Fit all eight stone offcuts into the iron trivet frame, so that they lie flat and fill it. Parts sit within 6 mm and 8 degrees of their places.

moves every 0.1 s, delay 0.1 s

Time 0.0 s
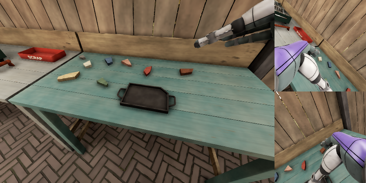C542 R544516317451556567580498560096t515488623i521606624m504606625r487607622e617513254 L410524310571533563567498426096t515512623i521394624m504394625r487393622e393580238 E510542

hold
R500498500 L500498500
R500492499e498502506 L500492500e499492496
R500484499e497499509 L500484499e498484494
R500477499501500500500e496493509 L500477499e497477494
R500472500e495488507 L500473499500500500500e495473496
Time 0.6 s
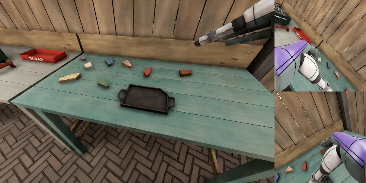C542 R544515318451556567580498560096t515488623i521606624m504606625r487607622e616517256 L410523311571533563567498426096t515512623i521394624m504394625r487393622e392581238 E510542

R500470500e495485507 L500471500e494471498
R499473500e496483504 L500473500e496473498
R500476500e497483502 L500476500501500500500e498476498
R500477500e497483501 L500477500e499478498
R500480500e498484500 L500479500e499479499
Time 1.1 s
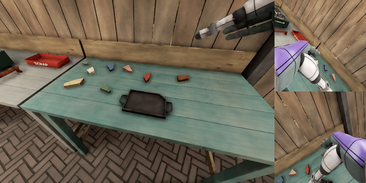C542 R545513320451556567580498560096t515488623i521606624m504606625r487607622e614520262 L410521313571532563567499426096t515512623i521394624m504394625r487393622e391577239 E510542

R500479500e498484500 L500479500e499479499
R500479500e498484500 L500480500e500479498
R500480500e497484500 L500480500e500478498
R500483501e498486499 L500482501499500500500e501480497
R500488501e499489498 L500487501e504484496
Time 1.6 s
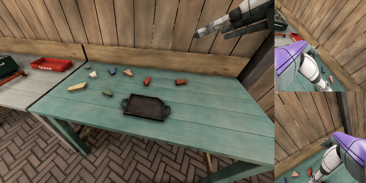C542 R545513323451556567580498560096t515488623i521606624m504606625r487607622e613524264 L411521316571532563567499426096t515512623i521394624m504394625r487393622e391579241 E510542

R500497502499500500500e499497499 L500496501e504493496
hold
R500502500 L500501500
L500499500500500500500
L500499500
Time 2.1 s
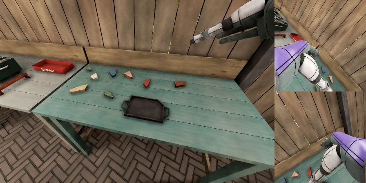C542 R545517325451556566580498560096t515488623i521606624m504606625r487607622e613526265 L411525318571533563567498426096t515512623i521394624m504394625r487393622e392579242 E510542

R500499500
B500502499
B501505496
B502508493
B504512490
B505516487
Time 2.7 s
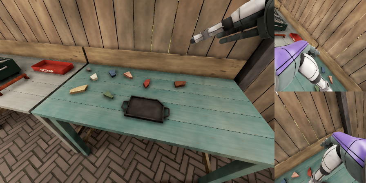C542 R545517325451556567580498560096t515488623i521606624m504606625r487607622e613526266 L411524318571533563567498426096t515512623i521394624m504394625r487393622e392579242 E510542

B505519484
B506522482
B507525479
B508528476
B508530474
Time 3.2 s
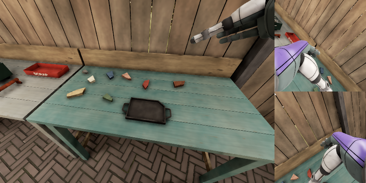C542 R545517325451556567580498560096t515488623i521606624m504606625r487607622e613526266 L411524318570533563567498426096t515512623i521394624m504394625r487393622e392579242 E510542

B509533473
B510535471
B511536469
B511538468
B511539467
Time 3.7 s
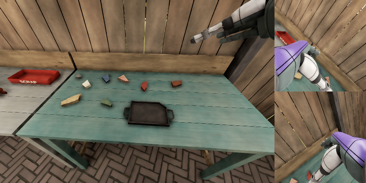C542 R545517325451556567580498560096t515488623i521606624m504606625r487607622e613526266 L411524318571533563567498426096t515512623i521394624m504394625r487393622e392579242 E510542

B512540466
B512540466
B512541465
B512542465
B512540466
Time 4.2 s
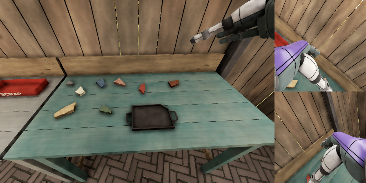C542 R545517325451556567580498560096t515488623i521606624m504606625r487607622e613526265 L411524318570533563567498426096t515512623i521394624m504394625r487393622e392579242 E510542

B511539467
B511539467
B511538468
B511536470
B510535471
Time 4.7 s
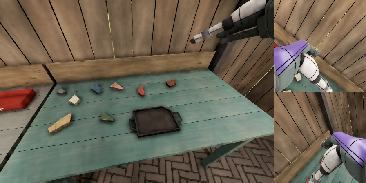C542 R545516325451556567580498560096t515488623i521606624m504606625r487607622e613526266 L411524318571533563567498426096t515512623i521394624m504394625r487393622e392579242 E510542

B509532473
B508529475
B508527477
B507525480
B506521483
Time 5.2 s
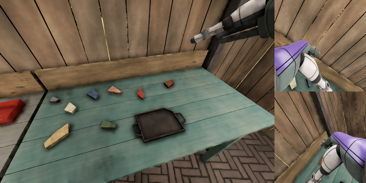C542 R545516325451556567580498560096t515488623i521606624m504606625r487607622e613526265 L411524318571533563567498426096t515512623i521394624m504394625r487393622e391579243 E510542

B505518485
B504515487
B503512490
B502508493
hold
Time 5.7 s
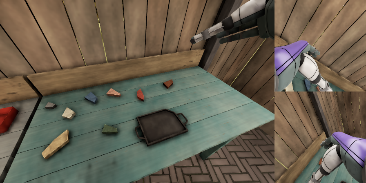C542 R545517325451556567580498560096t515488623i521606624m504606625r487607622e613526265 L411524318571533563567498426096t515512623i521394624m504394625r487393622e392579242 E510542

hold
hold
hold
Li501500500r500508501
Li502500500m501500500r500538496
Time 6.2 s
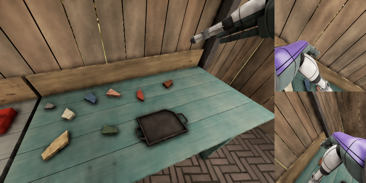C542 R545517325451556567580498560096t515488623i521606624m504606625r487607622e613526265 L411524318571533563567498426096t515512623i521394624m504394625r487393622e392579242 E510542

Lm502500500r502563471
Li502500500r502553450
Lr503527454
Lr501504473
Lr500500491
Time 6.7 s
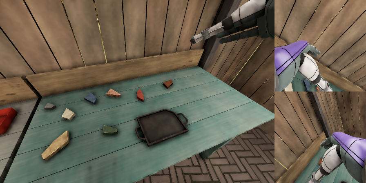C542 R545517325451556567580498560096t515488623i521606624m504606625r487607622e613526265 L411524318571533563567498426096t515512623i524395624m506394625r490460577e392579242 E510542

Lr500499496
hold
Ri501500500r500492501
Ri502500500m501500500r500462496
Rm502500500r502437471
Ri502500500m502500500r502447450
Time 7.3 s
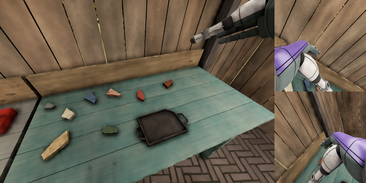C542 R545517325451556567580498560096t515488623i522605624m504606625r487592623e613526265 L411524318571533563567498426096t515512623i524395624m506394625r490460566e392579242 E510542

Rr503474454
Rr501496473
hold
Rr500500496
L498503502499501501500t500495501i500508501m500506500
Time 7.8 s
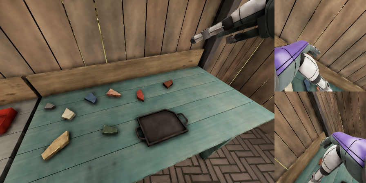C542 R545517325451556567580498560096t515488623i524605624m506606625r490540567e613526265 L411524318571533563567498426096t515512623i524395624m506394625r490460566e392579242 E510542

Rr500500499 L495510505497503503500t500489501i500514501m500511500
L489522512494507508500t500489501i500514500m500512500
L481535520491512514500t500487500i500511500m500512500
L475546526488515518500t500488500i500512500m500512500
L474550528488516520500t500488500i500506500m500512500
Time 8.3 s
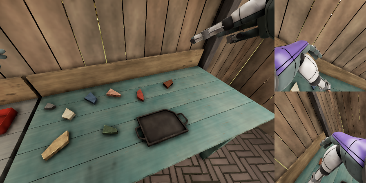C542 R545516325451556567580498560096t515488623i524605624m506606625r490540566e613526266 L407533322572545553560499420075t515499624i524411625m506407625r490460566e391578241 E510542

L474552529489516521500t500494500i500505500m500505500
L475551528491516522500t500496500i500503500m500505500
L475553529492516523500i500502500m500501500
L475553528493516524500t501486499i499507500m500508499r500500498
L475553528495516524500t500499500i500501500m500501500r500500499
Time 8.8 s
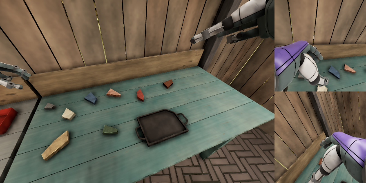C542 R545517325451556567580498560096t515488623i524605624m506606625r490540566e613526265 L392564337558580518531500405053t515488624i524420625m506419625r490460566e384566245 E510542

L476553528497517524500t500488499i500506500m500507499r500500499
L477553528498517525500t499505500i500497500m501498500r500500501
L476553527499516525500
L477552526501515524500i500496500
L480548523502514521500
